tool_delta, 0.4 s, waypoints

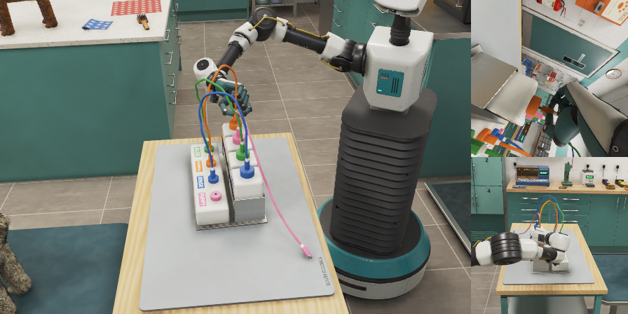R -20 702 1245, -5 28 -96, 100 -3 -6, 1, tips 16 35 106, 19 58 108, 7 44 63, -10 42 56, -22 42 51. Base. Camera 1741, -2 57 82, 100 3 0

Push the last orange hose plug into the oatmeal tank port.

R508498503500500500499t505523484i505476483m500500500r500500500l500500500 B500500500
